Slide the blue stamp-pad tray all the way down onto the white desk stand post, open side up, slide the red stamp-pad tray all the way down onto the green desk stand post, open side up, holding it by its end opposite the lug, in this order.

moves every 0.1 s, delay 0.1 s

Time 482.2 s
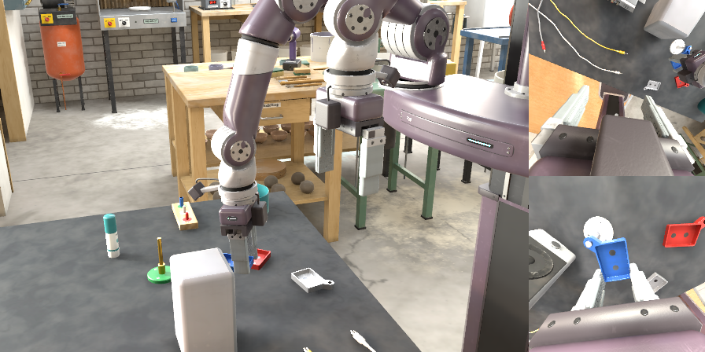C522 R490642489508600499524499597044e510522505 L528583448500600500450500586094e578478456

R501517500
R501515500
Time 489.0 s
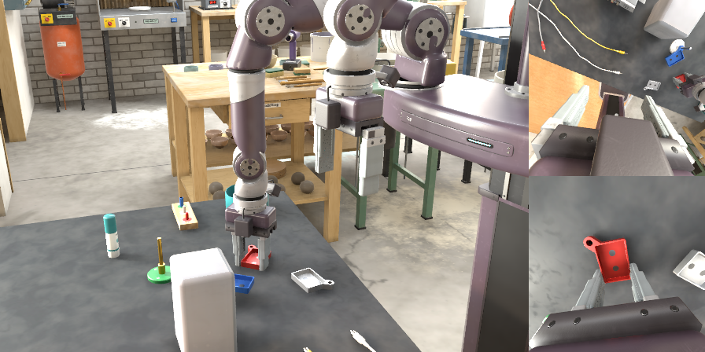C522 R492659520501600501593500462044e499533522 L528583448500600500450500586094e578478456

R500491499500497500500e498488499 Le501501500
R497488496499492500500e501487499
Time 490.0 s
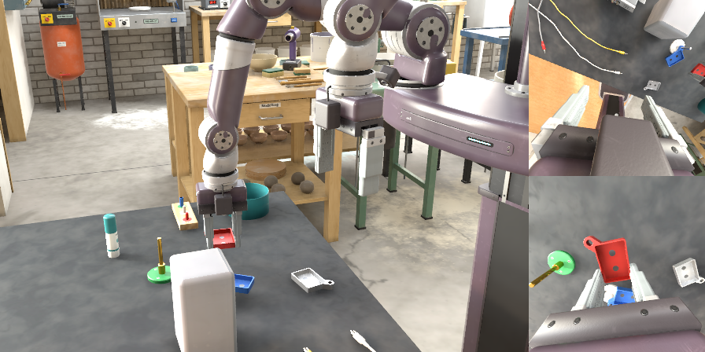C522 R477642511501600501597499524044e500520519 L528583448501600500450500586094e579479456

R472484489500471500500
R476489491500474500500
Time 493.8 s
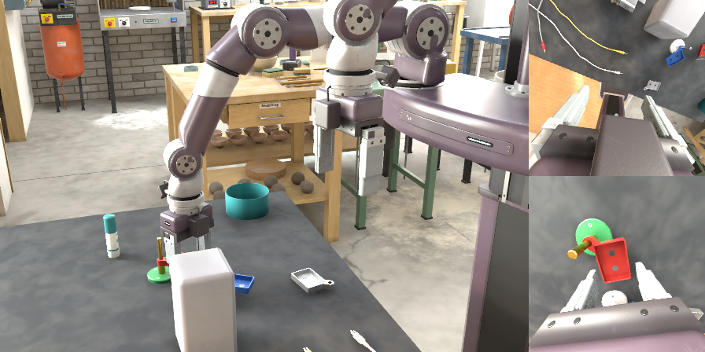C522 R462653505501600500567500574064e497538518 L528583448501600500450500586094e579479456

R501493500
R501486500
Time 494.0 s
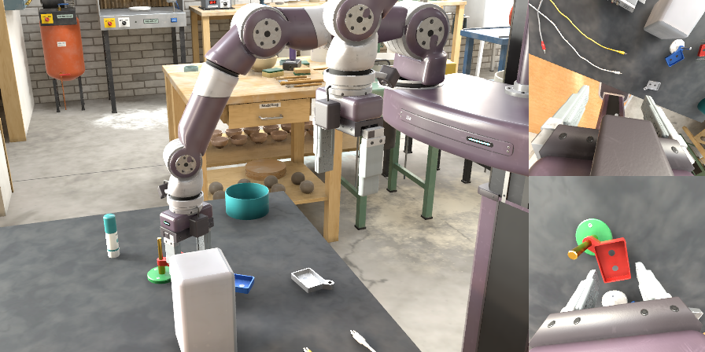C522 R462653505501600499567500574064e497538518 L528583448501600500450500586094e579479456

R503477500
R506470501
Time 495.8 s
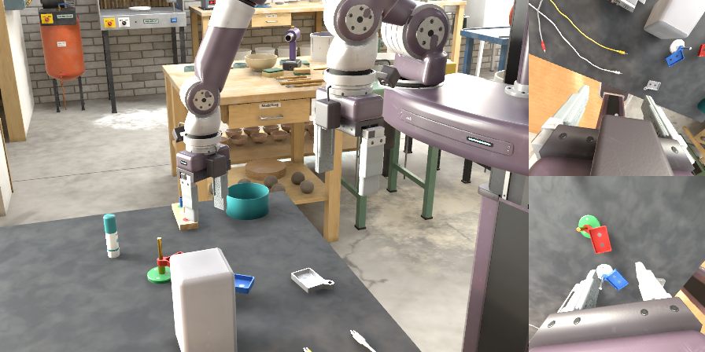C522 R471624509501600499567500574064e504508521 L528583448500600500450500586094e579479456

hold
hold
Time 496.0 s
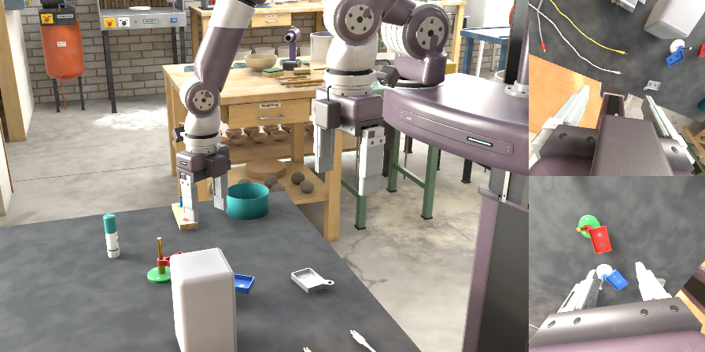C522 R471624509501600499567500574064e504508521 L528583448501600500450500586094e579479456

done
